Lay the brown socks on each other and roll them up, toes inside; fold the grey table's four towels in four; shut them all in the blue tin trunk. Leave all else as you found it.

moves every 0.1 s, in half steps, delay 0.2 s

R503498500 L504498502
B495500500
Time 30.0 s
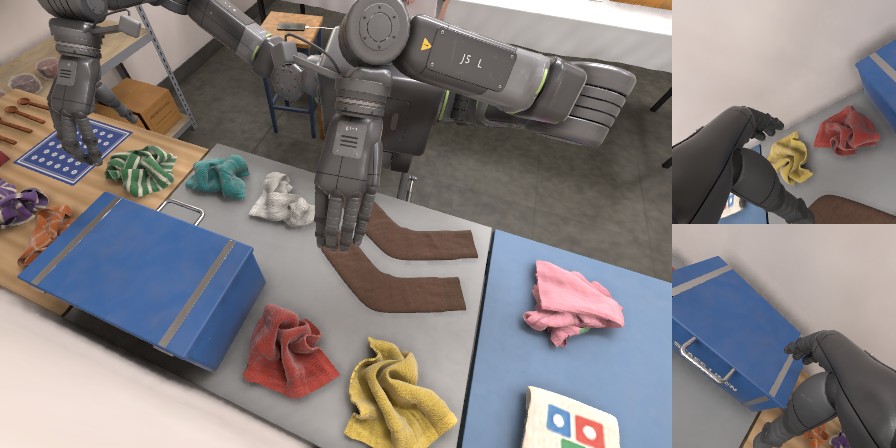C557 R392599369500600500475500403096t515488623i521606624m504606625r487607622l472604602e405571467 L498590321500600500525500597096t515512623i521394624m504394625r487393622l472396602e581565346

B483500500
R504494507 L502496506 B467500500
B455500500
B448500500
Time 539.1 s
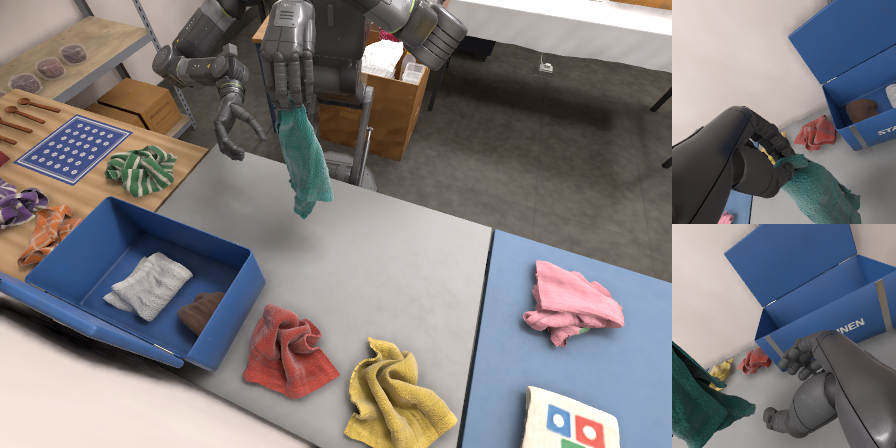C557 R446628396569537438433500426050t515514624i521579625m504580625r487580622l472582609e371635490 L475580371497599483516517597003t513459622i521442625m504441625r488447622l472446609e547577418

R503498500r500499500
R505496496499500498500t500505500i500496500m500495500r500495500l500495500
R508496491r500495500l500491500
R514494483497500497500t500505500i500495500m500495500r500495500l500496500
R520492477496498495500t500504500i500496500m500495500r500495500l500496500
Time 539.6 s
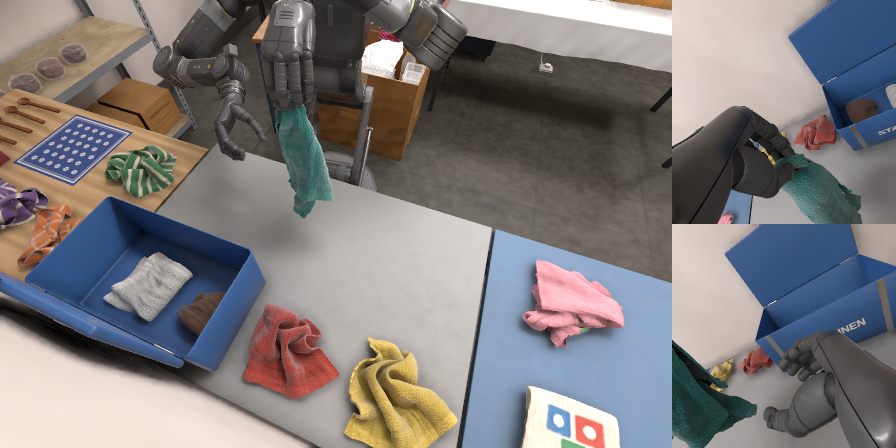C557 R447627395569537438433500426043t515518624i521576625m504576625r487576622l472577609e372635489 L475580371497599483516517597003t513459622i521442625m504441625r488447622l472446609e547577418

R525490471495498494500t500504500i500496500
R525490468493498492500t500499500i500501500m499500500
R527490467493498492500t501507499i500497500m500498500e525506473
R527490467493496492500t500501500i500499500m500499500
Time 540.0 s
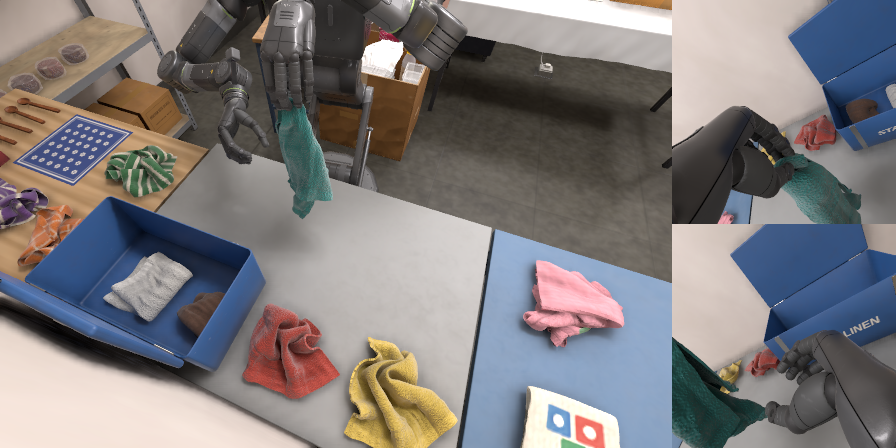C557 R451626389571533438434500425035t515522624i521572625m504571625r487571622l472573609e375637486 L475580371497599483516517597003t513459622i521442625m504441625r488447622l472446609e547577418

R527490467493496495500t500504500i500498500
R527490467495498494500t501511498i500495499m500496499
R527490467493498492500t500499500i500499500m500499500
R526492469495498494500t500497501i500500501r500499500l500499500
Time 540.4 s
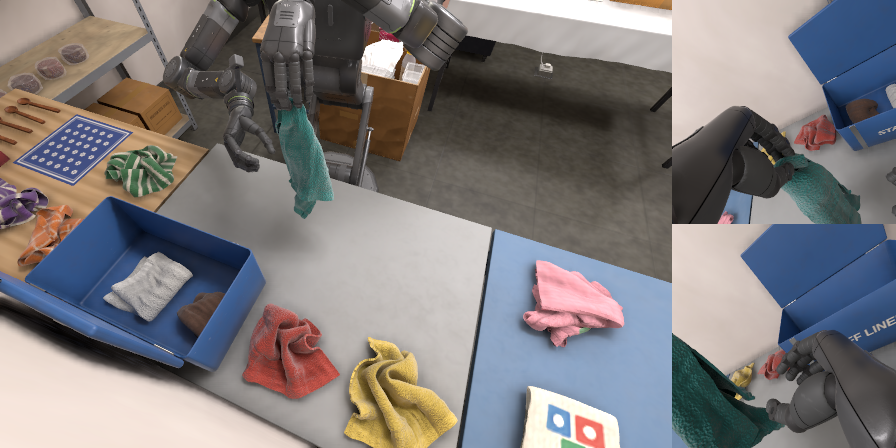C557 R456624382574527438436500423030t515525624i521571625m504570625r487571622l472573609e380638480 L475580371497599483516517597003t513459622i521442625m504441625r488447622l472446609e547577418

R525496473496498495500
R523496478497500497500
R521500482e521502482
R523500483e520500483
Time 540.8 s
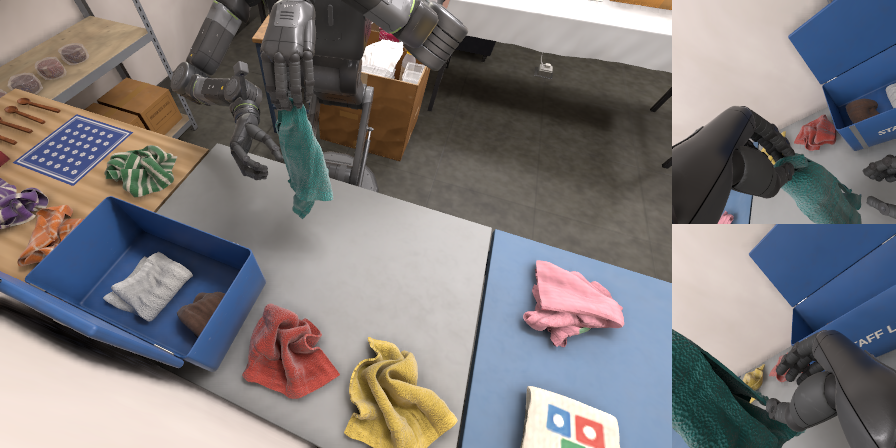C557 R461623376576522439437500422030t515525625i521570626m504569625r487570622l472572609e387640476 L476580371497599483516517597003t513459622i521442625m504441625r488447622l472446609e547577418

R521502485e520500483
R521502485e521502485
R519504486e521502487
R521504485e521502487
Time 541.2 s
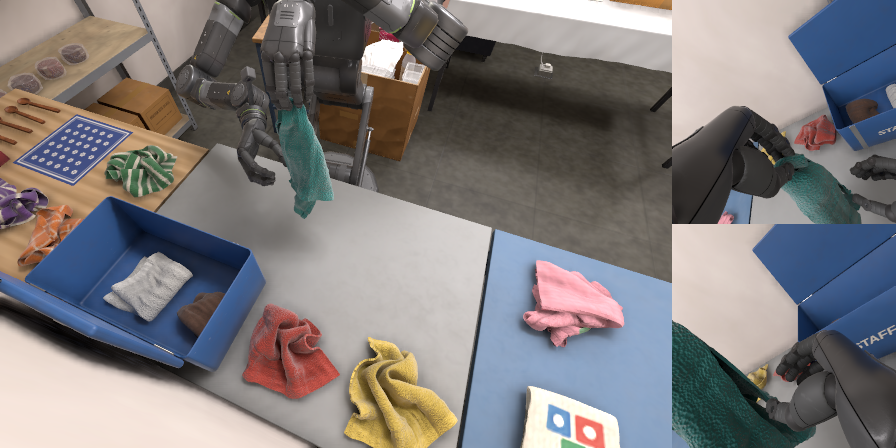C557 R466624372576521438437500423030t515524625i521570626m504569625r487570622l472572609e391640472 L476580371497599483516517597003t513459622i521442625m504441625r488447622l472446609e547577418

R521504485e521502487
R522504486e521502487
R518502487
R516502488
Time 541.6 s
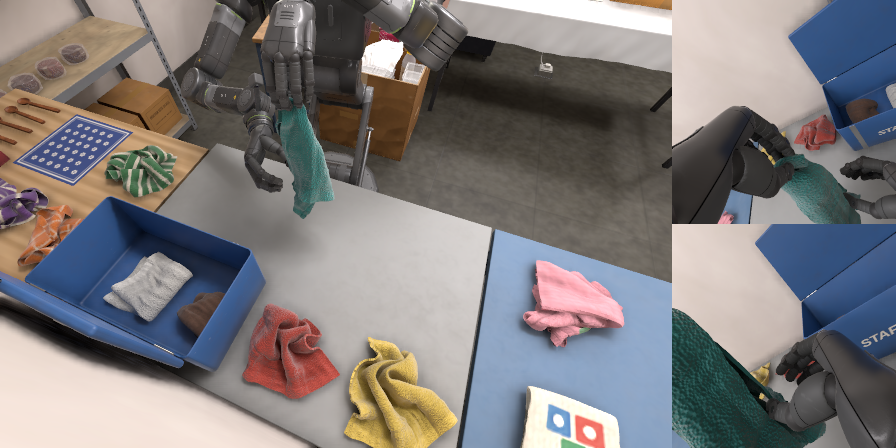C557 R471625368576521438437500423030t515524625i521570626m504569625r487570622l472572609e397640469 L476580371497599483516517597003t513459622i521442625m504441625r488447622l472446609e547577418

R512502492
R509500495
hold
hold
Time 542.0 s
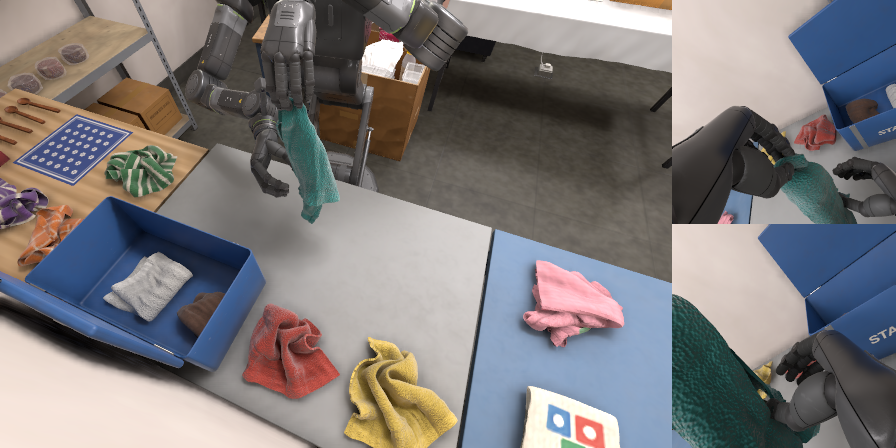C557 R473626366576521438437500423030t515524625i521570626m504569625r487570622l472572609e400641467 L476580371497599483516517597003t513459622i521442625m504441625r488447622l472446609e547577418

R500496503
hold
hold
hold
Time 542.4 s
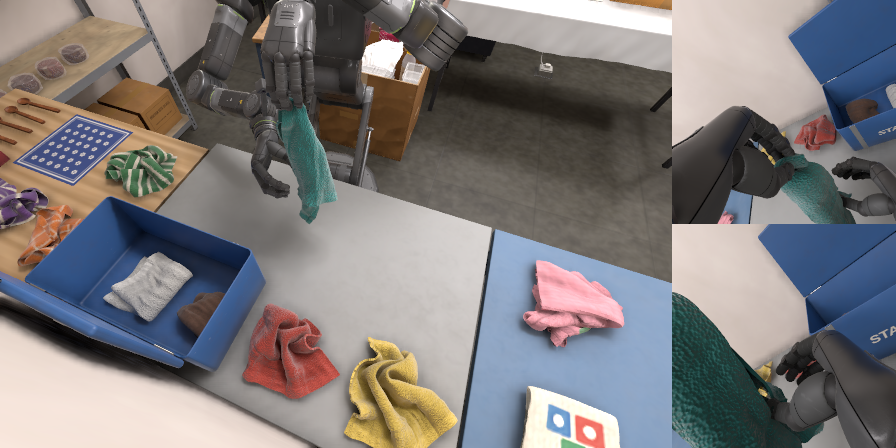C557 R473626366576521438437500423030t515524625i521570626m504569625r487570622l472572609e400641467 L476580371497599483516517597003t513459622i521442625m504441625r488447622l472446609e547577418

hold
R498498504
hold
hold
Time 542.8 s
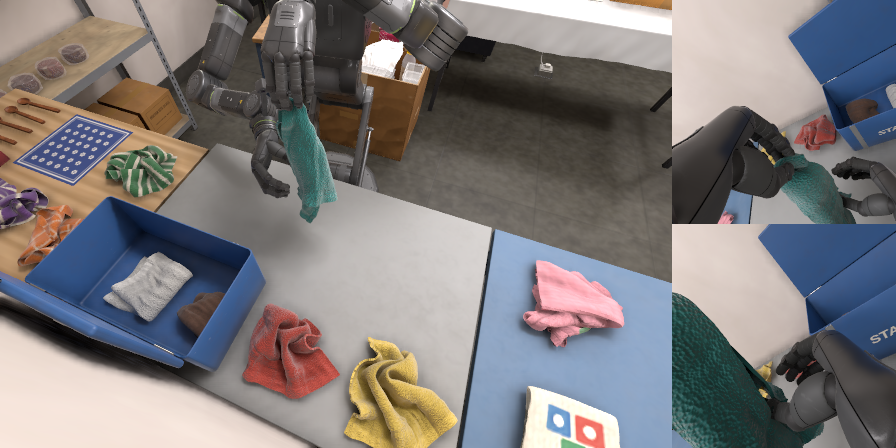C557 R473626366576521438437500423030t515524625i521570626m504569625r487570622l472572609e400641467 L476580371497599483516517597003t513459622i521442625m504441625r488447622l472446609e547577418

hold
hold
hold
hold
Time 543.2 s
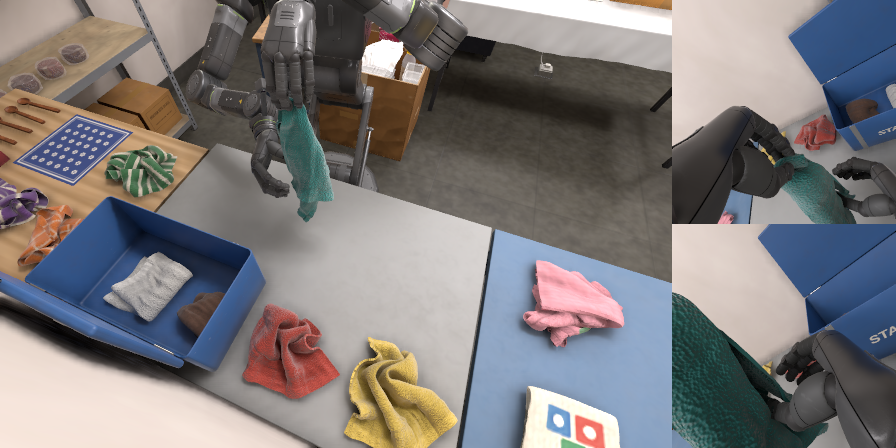C557 R473626366576521438437500423030t515524625i521570626m504569625r487570622l472572609e400641467 L476580371497599483516517597003t513459622i521442625m504441625r488447622l472446609e547577418

hold
hold
hold
hold
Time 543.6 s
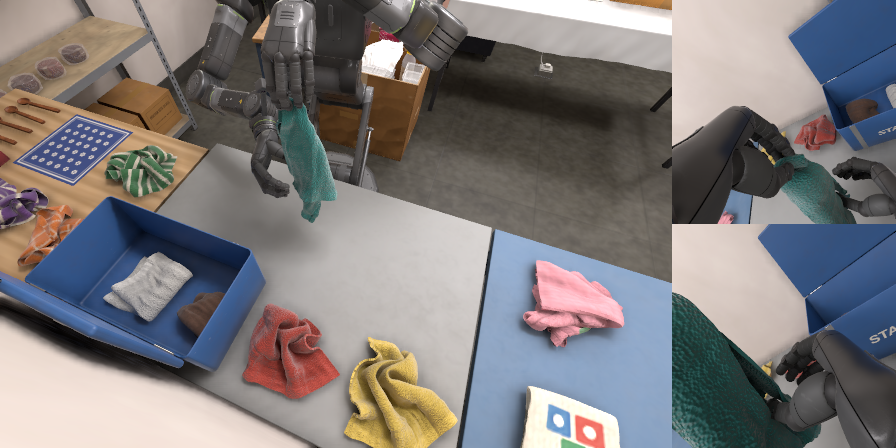C557 R473626366576521438437500423030t515524625i521570626m504569625r487570622l472572609e400641467 L476580371497599483516517597003t513459622i521442625m504441625r488447622l472446609e547577418

hold
hold
hold
hold
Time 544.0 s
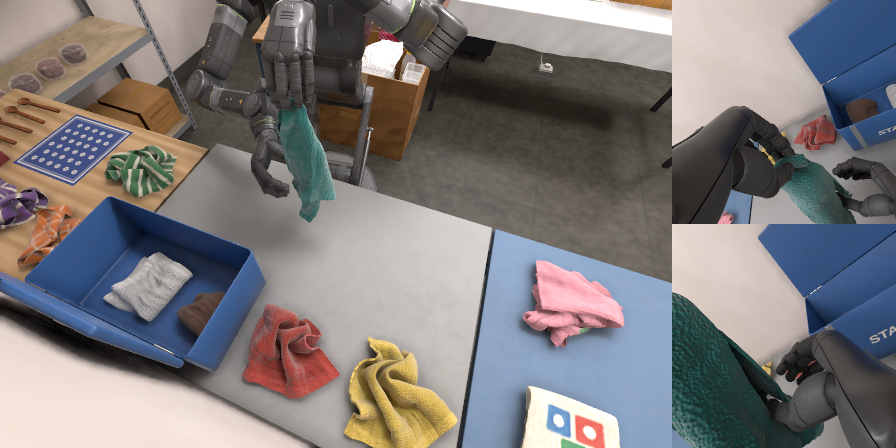C557 R473626366576521438437500423030t515524625i521570626m504569625r487570622l472572609e400641467 L476580371497599483516517597003t513459622i521442625m504441625r488447622l472446609e547577418

hold
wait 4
Rt500503500i500496500m500498500r500497500l501498500
Rt500506500i500494500m500495500r500494500l501495500
Ri500494500r500494500l500495500
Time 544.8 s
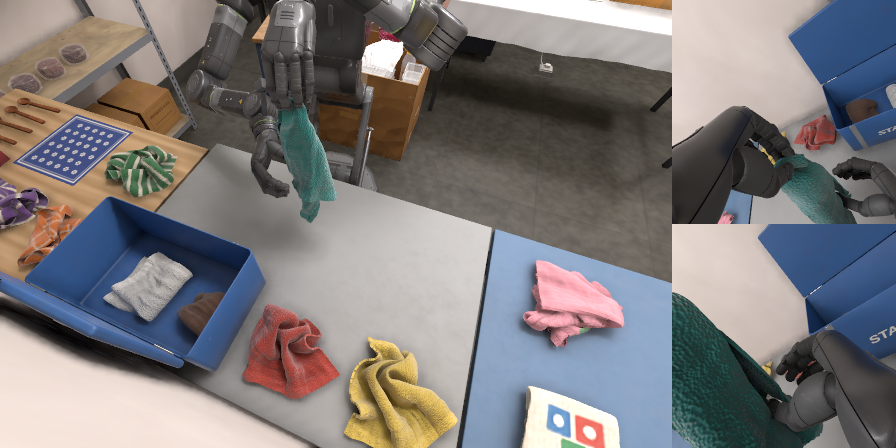C557 R473626366576521438437500423030t515524625i521570626m504569625r487570622l472572609e400641467 L476580371497599483516517597003t513459622i521442625m504441625r488447622l472446609e547577418

Rt500505500i500493500m500495500r500494500l500495500
Rt500505500i500493500m500495500r500494500l500495500
Rt500505500i500493500m500495500r500494500l500494500
Rt499505500i500493500m500495500r500494500l500494500
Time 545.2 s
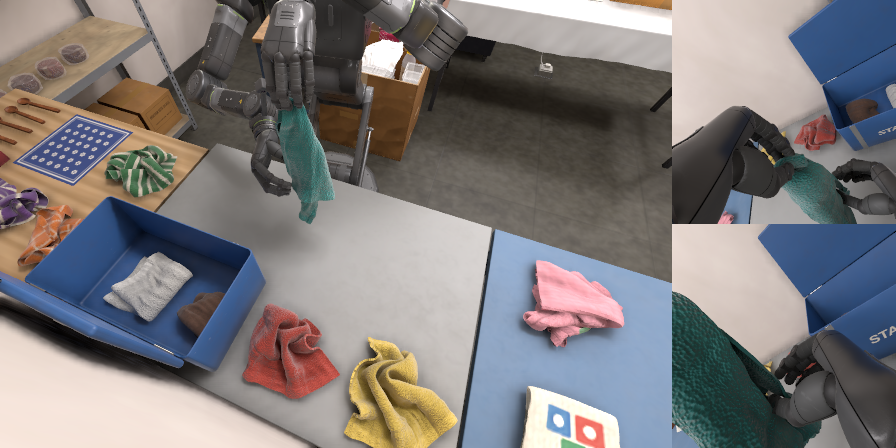C557 R473626366576521438437500423018t515530625i521563626m504564625r487563622l472567610e400641467 L476580371497599483516517597003t513459622i521442625m504441625r488447622l472446609e547577418

Rt499505499i500493499m500495500r500494500l500494500
Rt500505500i500493499m500495500r500494500l500494500
Rt500505500i500493499m500495500r500494500l500494500
Rt500506500m500495500r500494499l500494500
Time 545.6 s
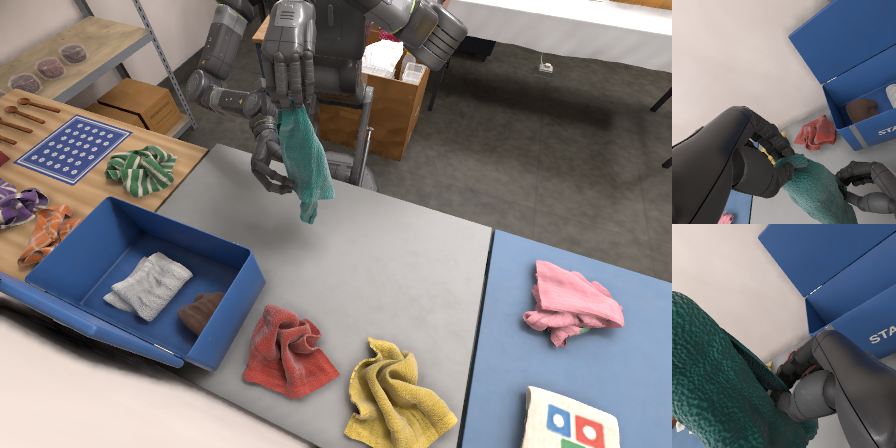C557 R473626366576521438437500423004t515537625i521553626m504557625r487554622l472558610e400641467 L476580371497599483516517597003t513459622i521442625m504441625r488447622l472446609e547577418

Rt500509499m500495500l500494500
Rt500505499i500496499m500495500
Rt501507498m500499499
Rt502515495i499492497m500497498
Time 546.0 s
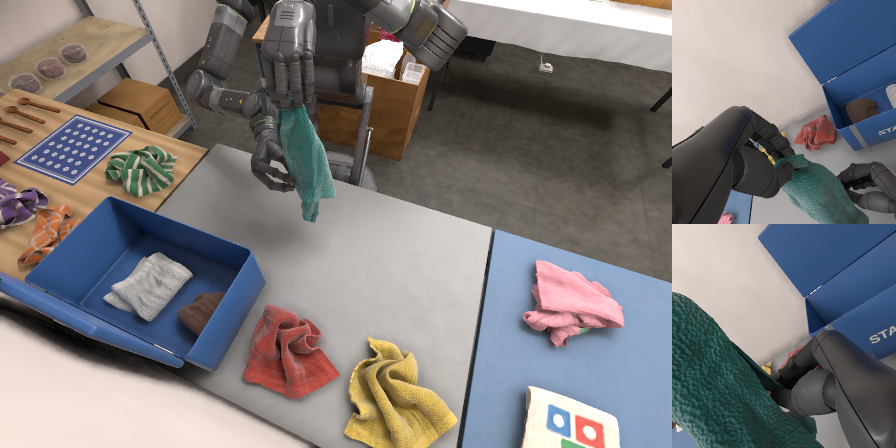C557 R473626366576521438437500423000t514537626i521552626m504551626r487548621l472551610e400641467 L476580371497599483516517597003t513459622i521442625m504441625r488447622l472446609e547577418

Rt503523492i498488495m500495497
Rt503528489i498484494m501493497
hold
hold
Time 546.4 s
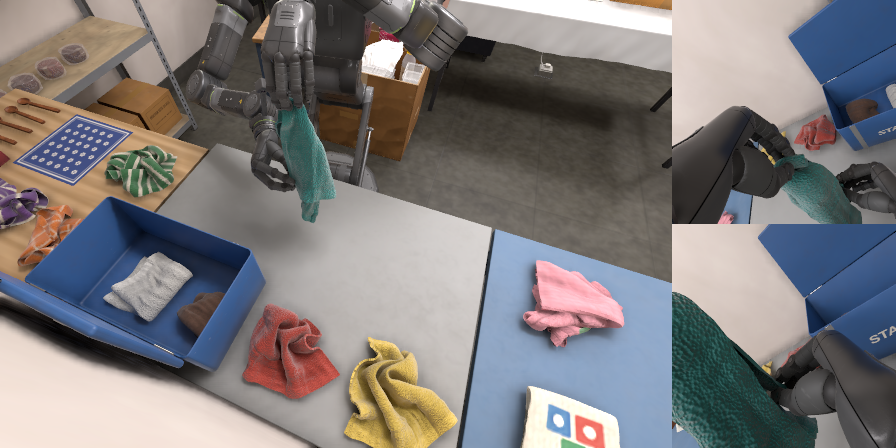C557 R473626366576521438437500423000t514538626i521552626m504551625r487548621l472549610e400641467 L476580371497599483516517597003t513459622i521442625m504441625r488447622l472446609e547577418

hold
hold
R497494503500498503500 L504498502500502500500
R495492504502498506500 L508500501500504500500
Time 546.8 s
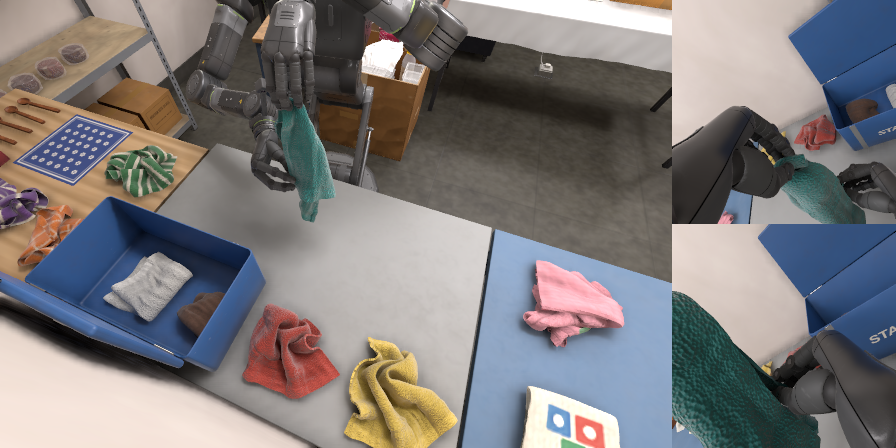C557 R473626366576521438437500423000t514539625i525549625m505551626r487548621l472549610e400641467 L476580371497599483516517597003t513459622i521442625m504441625r488447622l472446609e547577418

R491486505505498512500 L514502501500508500500
R488480508509498516500 L520504499500512500500
R482472507510496523500 L527508498502514499500
R481472509514496528500e466436476 L531510497502516499500
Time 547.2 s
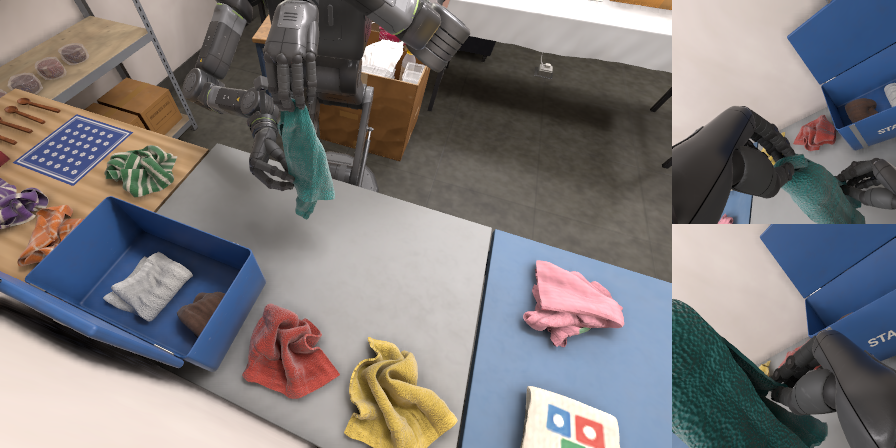C557 R472625366575525439437499422000t514539625i525549625m505551626r487548621l472549610e398638466 L477580371497599483519517597003t513459622i521442625m504441625r488447622l472446609e549578418

R479470510515496529500e468430475 L534510497503518500500
R481468511515494529500e473432478 L534510497503518500500
R481468511515494529500e479436481 L530512498502518499500
R479466510514496528500e484436482 L527510498502518499500
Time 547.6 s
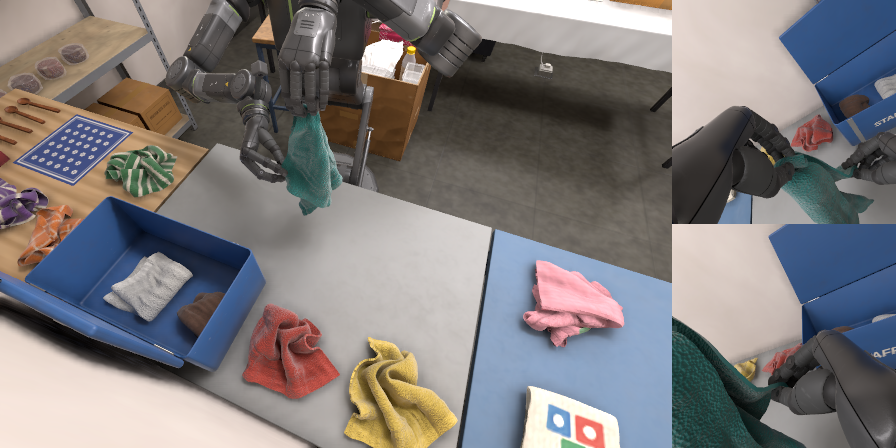C557 R468621368570543444440495420000t514539625i525549625m505551626r487548621l472549610e392627462 L483582370495599485529516594003t513459622i521442625m504441625r488447622l472446609e556581418

R479464510514496528500 L523516499504518499500
R479462510513496531500 L520520499504520499500
R479460510513496531500 L514522501503520497500e525514508
R478458508512498529500 L511524501502520499500
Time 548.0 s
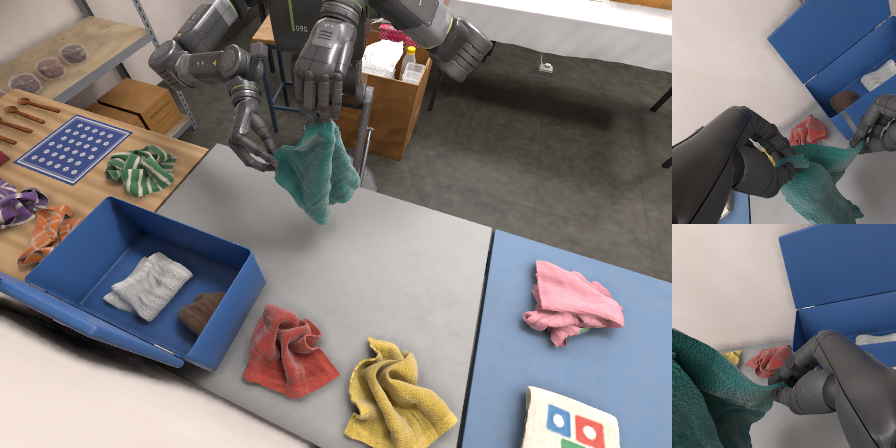C557 R463614370560564452445490417000t514539625i525549625m505551626r487548621l472549610e388611457 L489586369494599488543513589003t513459623i521442625m504441625r488447622l472446609e564586420

R479456510512498529500 L508524503502520499500
R479458510512498529500 L508526503503520497500
R481456509510498531500 L507524502503520497500
R482456510510498531500 L505526503503520497500
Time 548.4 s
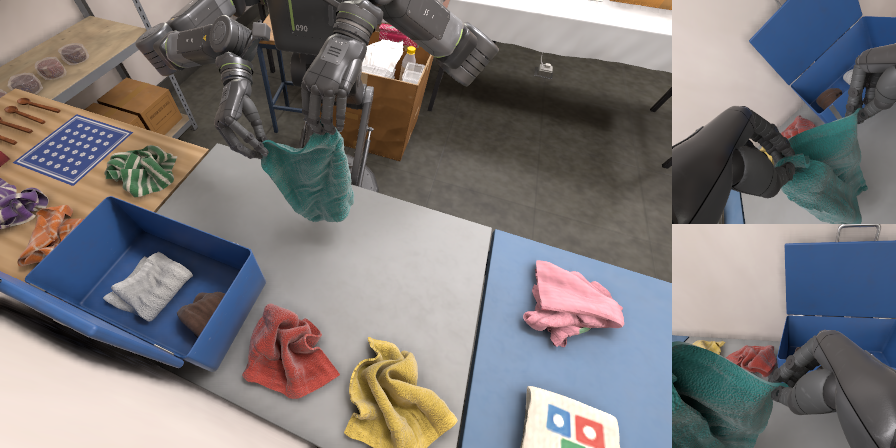C557 R459607372546579459448486415000t514540625i525549626m505552626r487548621l472549610e388599455 L491591369494599491555511582003t514459623i521442625m504441625r488447622l472446609e568589421

R487456509510498531500 L501526504502520499500
R492454507510498531500 L497526505500520500500
R498452504509500529500 L491526505500518500500
R503452503506500529500e532440488 L487526506502518499500
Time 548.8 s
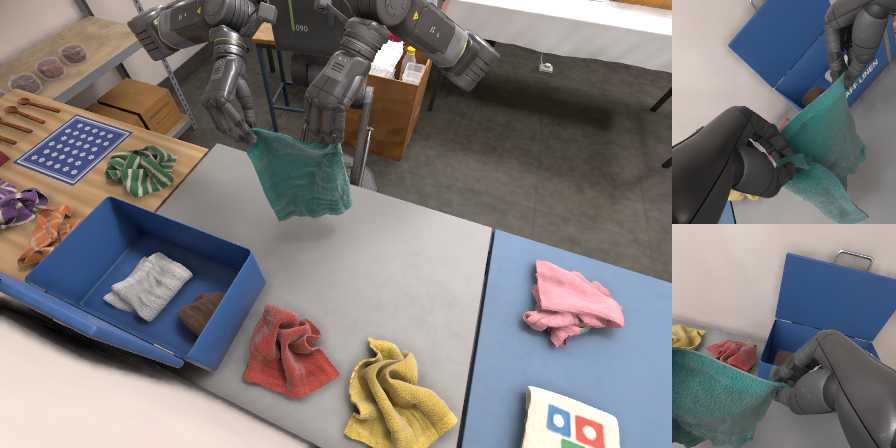C557 R455600373530589465452482414000t514540625i525550626m505552626r487548621l472549610e390591453 L492596369494600493565509575003t514459623i521442625m504441625r488447622l472446609e570592422

R505452503506500529500 L482526507500518500500
R507452505506502529500 L482524507500516500500
R505456503507502526500i495487494 L485522507500514500500
R505464503505500522500 L487518506500512500500
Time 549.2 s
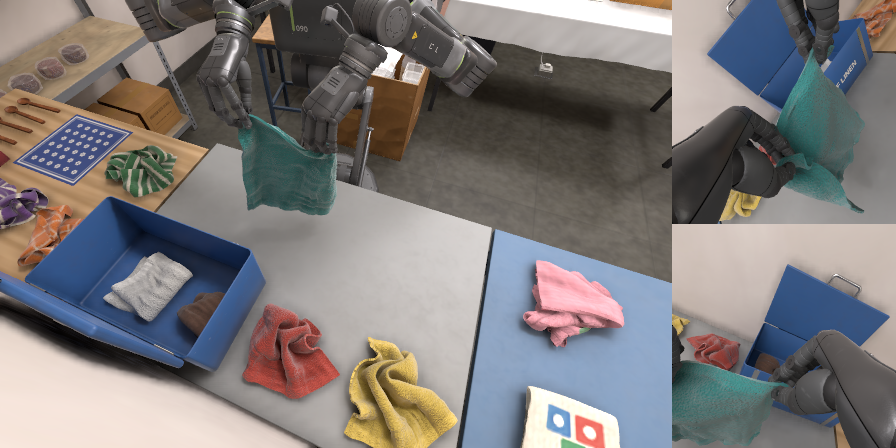C557 R455591373511595471457478412000t514540625i525550626m505552626r487548621l472549610e397579450 L490602370494600494575509566003t515459623i521442625m504441625r488447622l472446609e570596422

R503474503503500516500 L490512503500508500500
R503480503501500510500 L493508504500506500500
hold
hold
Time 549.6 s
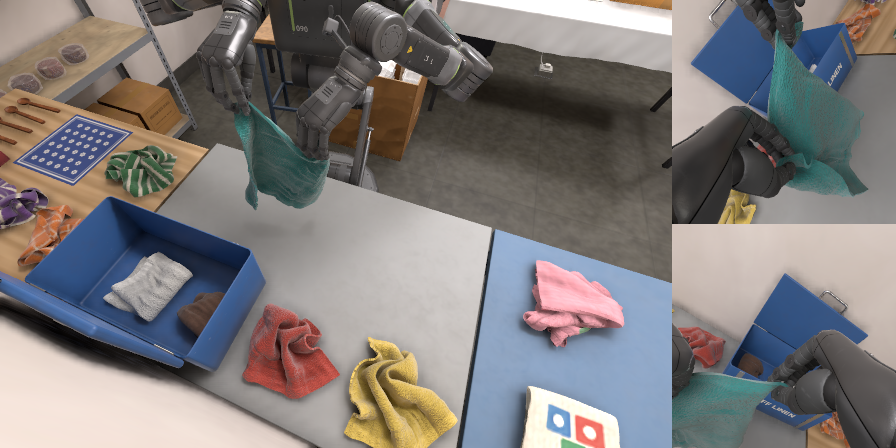C557 R456584374496597474460475412000t515540625i526549625m505552626r487548621l472549610e404571449 L488606370493600495580509559003t515459623i521442625m504441625r488447622l472446609e569598422

R497496503
hold
hold
hold
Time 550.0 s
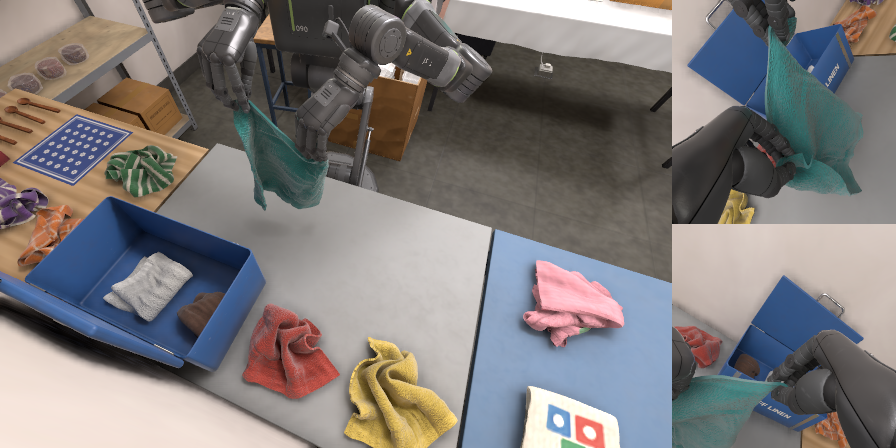C557 R456583374494596474461474412000t515540625i526549625m505552626r487548621l472549610e405570449 L487607371493600495581509558003t515459623i521442625m504441625r488447622l472446609e569599422

hold
hold
hold
hold
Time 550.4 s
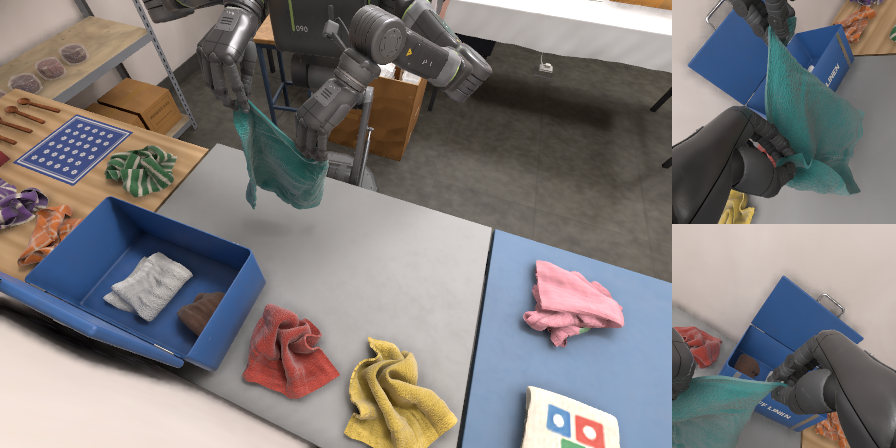C557 R456583374494596474461474412000t515540625i526549625m505552626r487548621l472549610e405570449 L487607371493600495581509558003t515459623i521442625m504441625r488447622l472446609e569599422

hold
hold
hold
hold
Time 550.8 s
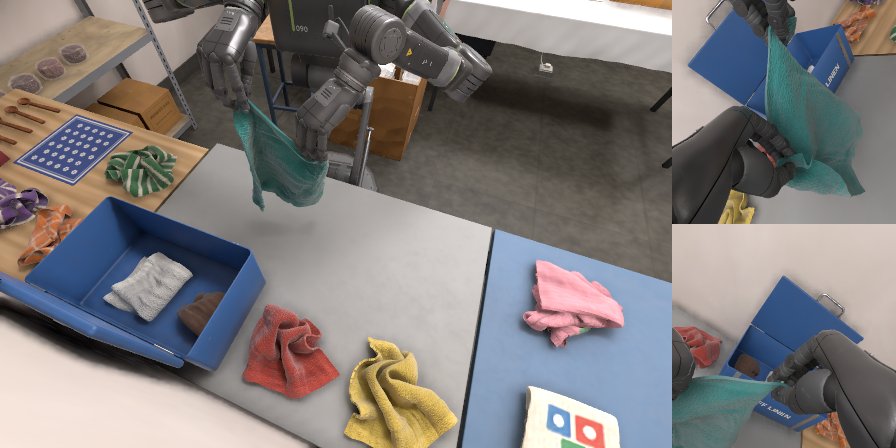C557 R456583374494596474461474412000t515540625i526549625m505552626r487548621l472549610e405570449 L487607371493600495581509558003t515459623i521442625m504441625r488447622l472446609e569599422

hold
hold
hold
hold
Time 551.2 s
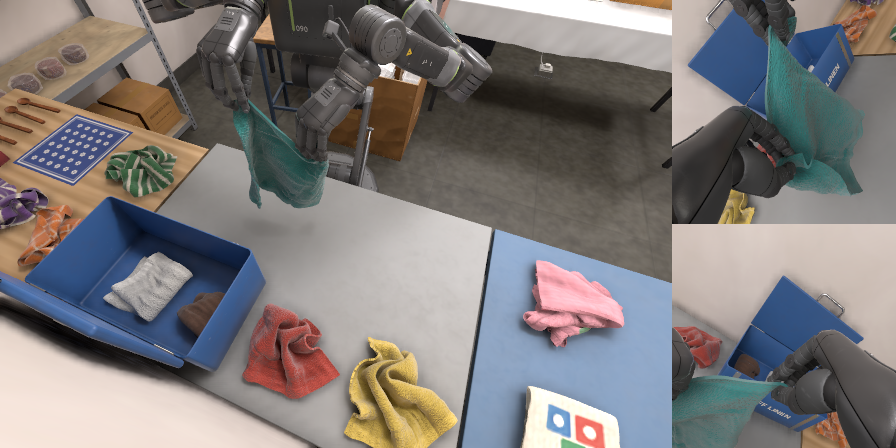C557 R456583374494596474461474412000t515540625i526549625m505552626r487548621l472549610e405570449 L487607371493600495581509558003t515459623i521442625m504441625r488447622l472446609e569599422

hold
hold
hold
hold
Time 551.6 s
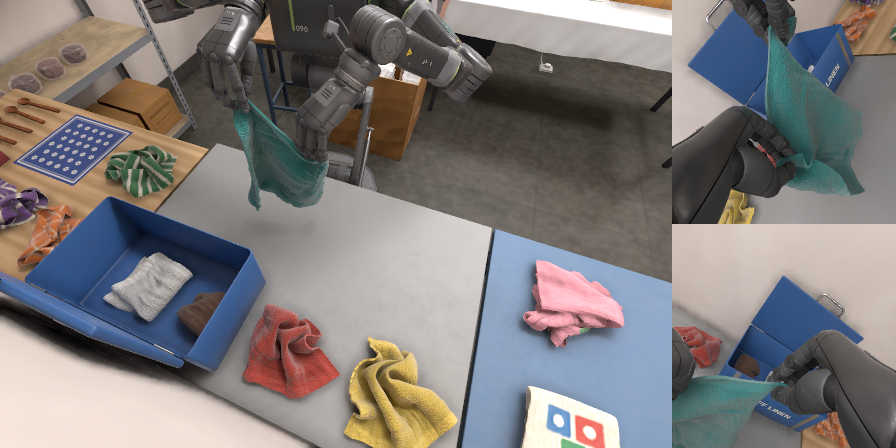C557 R456583374494596474461474412000t515540625i526549625m505552626r487548621l472549610e405570449 L487607371493600495581509558003t515459623i521442625m504441625r488447622l472446609e569599422

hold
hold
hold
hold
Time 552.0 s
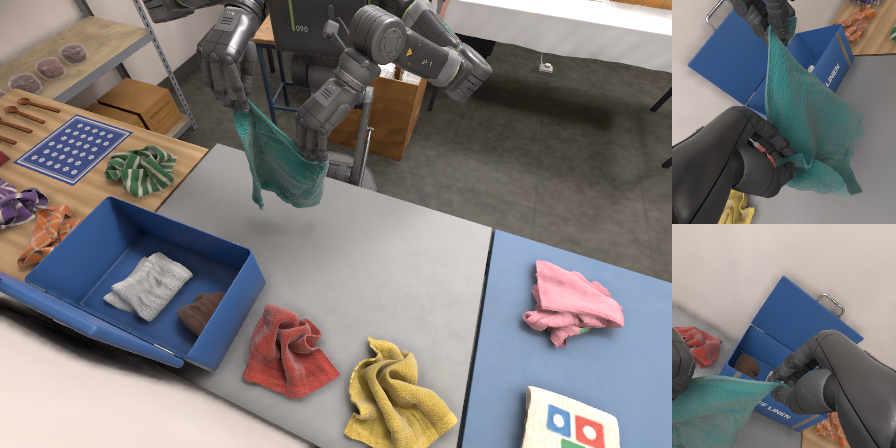C557 R456583374494596474461474412000t515540625i526549625m505552626r487548621l472549610e405570449 L487607371493600495581509558003t515459623i521442625m504441625r488447622l472446609e569599422

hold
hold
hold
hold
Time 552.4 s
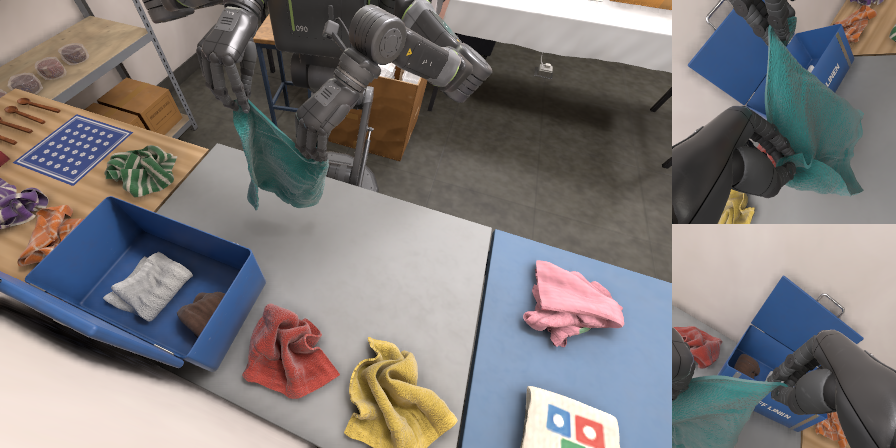C557 R456583374494596474461474412000t515540625i526549625m505552626r487548621l472549610e405570449 L487607371493600495581509558003t515459623i521442625m504441625r488447622l472446609e569599422

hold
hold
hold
Rt503524490i494488495m500493496 Lt502488496i500509497m500504499r500499500l500498500
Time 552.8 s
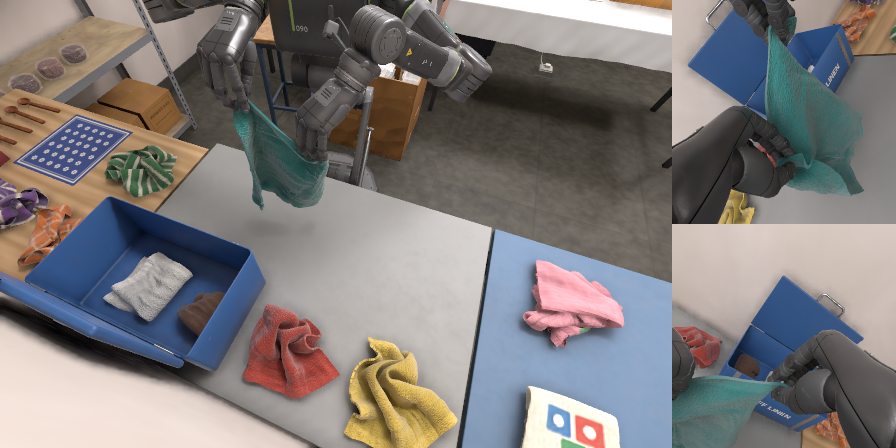C557 R456583374494596474461474412000t515540625i526549625m505552626r487548621l472549610e405570449 L487607371493600495581509558003t515459623i521442625m504441625r488447622l472446609e569599422

Rt503522491i494489495 Lt501501499i500499499m500496500r500491500l499490501
Rm500494497 Lt500516501i500488500m500488500r500483500l499485501
Rt503521492 Lt500521502i500484500m500486500r500481500l501483500
Rt504520492i497488495 Lt500519502i500486500m499488500l501488499
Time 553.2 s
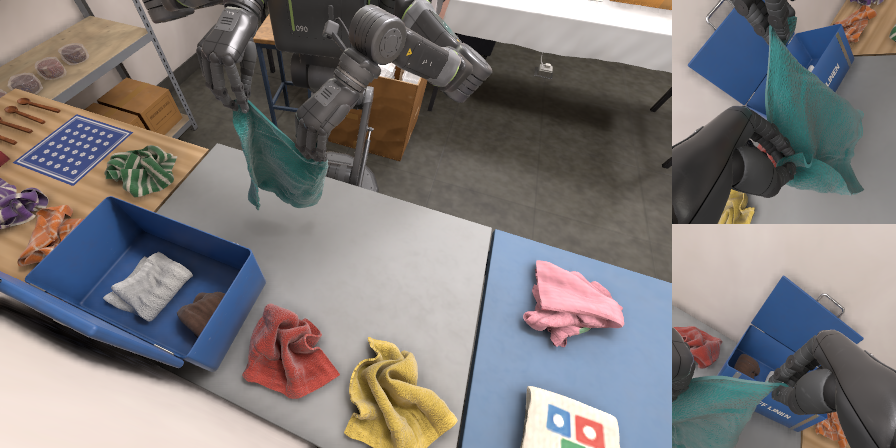C557 R456583374494596474461474412000t514541625i524550626m504552626r487548621l472549610e405570449 L487607371493600495581509558004t515460623i521441625m504440626r488444622l472442610e569599422

Lt500509501i500494500m500495500l501492499
Rt504519493 Lm500499500
hold
hold
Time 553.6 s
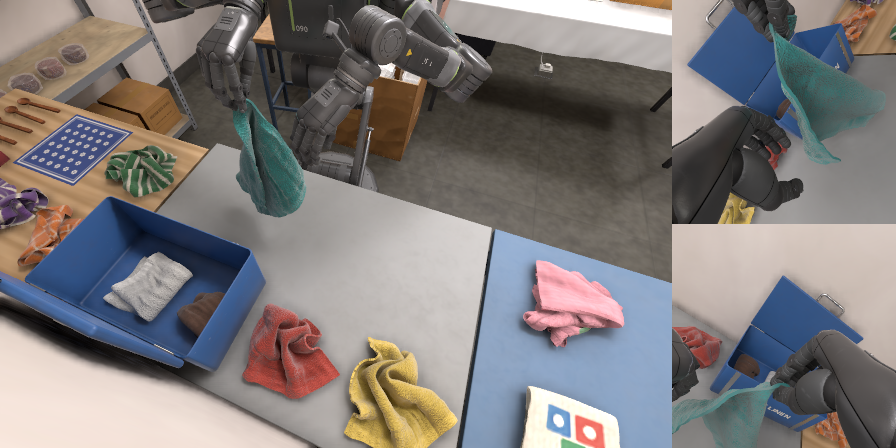C557 R456583374494596474460474412000t513541625i522551626m504552626r487548621l472549610e405570449 L487607371493600495581509558041t515481625i521425625m504425625r487426622l472425610e569599422

hold
hold
hold
L500498503
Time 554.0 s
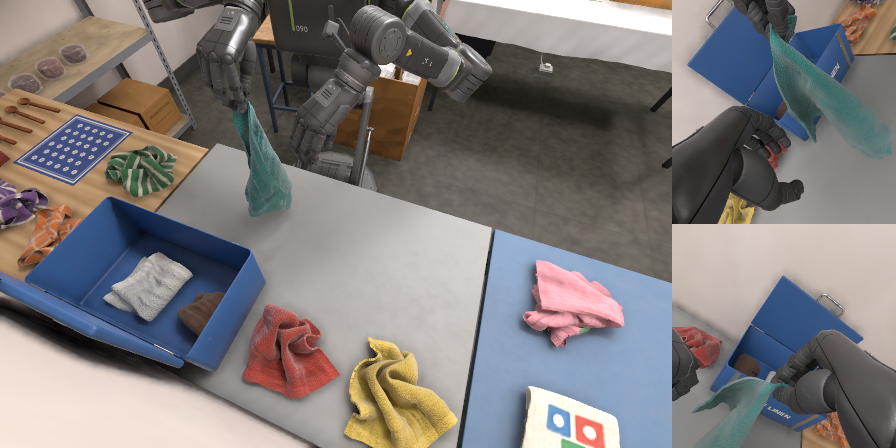C557 R456583374494596474460474412000t513541625i522551626m504552626r487548621l472549610e405570449 L487607371493600495581509558041t515481625i521425625m504426625r487425622l473423609e569599422

hold
L503498503
L504496502501498502500
L510492502505496503500
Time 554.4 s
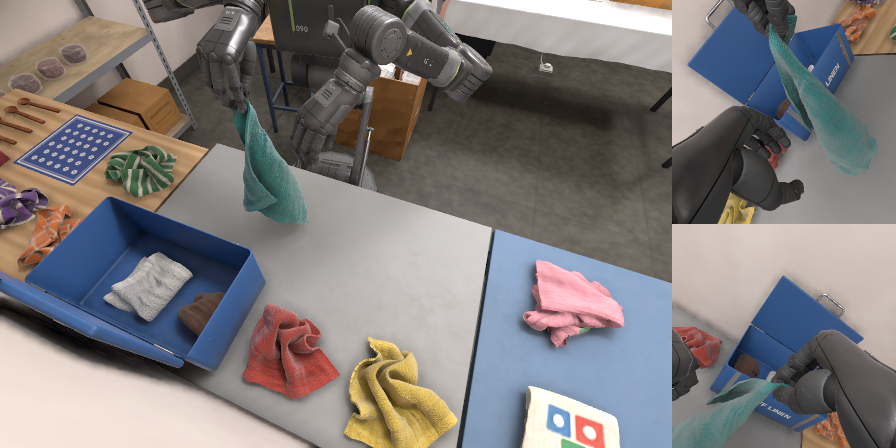C557 R456583374494596474460474412000t513541625i522551626m504552626r487548621l472549610e405570449 L488607371493600495581509558041t515481625i521425625m504426625r487425622l473423609e569599422

L514490504507494505500
L520488504509492508500
L522488505512490511500
L522490505513486512500
